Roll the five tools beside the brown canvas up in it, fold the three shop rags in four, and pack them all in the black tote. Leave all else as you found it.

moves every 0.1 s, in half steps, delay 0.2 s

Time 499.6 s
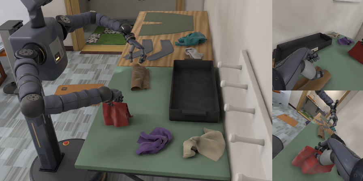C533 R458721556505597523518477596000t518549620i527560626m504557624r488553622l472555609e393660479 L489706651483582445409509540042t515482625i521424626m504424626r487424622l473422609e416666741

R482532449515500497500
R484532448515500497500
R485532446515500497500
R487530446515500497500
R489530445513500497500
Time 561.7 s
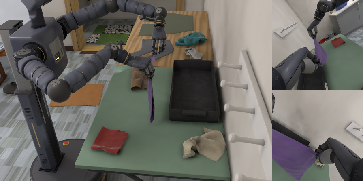C533 R508676555535593506593466486000t513547623i522552626m502549625r487547622l472549609e417652493 L517676617489597480506521598000t513454623i522449626m507445627r487453622l473451610e459629687

hold
hold
hold
hold
R504514501 L504516501500500498500
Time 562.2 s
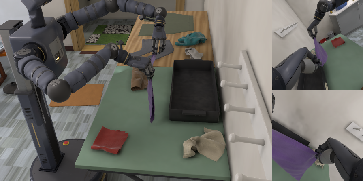C533 R508676555535593506593466486000t513547623i522552626m502549625r487547622l472549609e417652493 L517676617489597480506521598000t513454623i522449626m507445627r487453622l473451610e459629687

R505530503 L506532499501500496500
R497544504499502506500 L498546500501498494500
R485550503500502510500 L483550503500498490500
R470548506502500511500 L466548505499498487500
R458546507501500513500 L455544509499498487500e479492553
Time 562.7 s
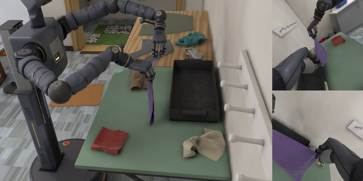C533 R508682555534594505593467486000t513547623i522552626m502549625r487547622l472549609e418655493 L518682616491598480506520598000t513454623i522449626m507445627r487453622l473451610e459631688

R454540507501500513500e484504486 L449540508
R452536506502500511500 L449536508
R452532506502500511500 L451534508
R449534508501500513500 L449532510
R447530507502500511500 L447530509
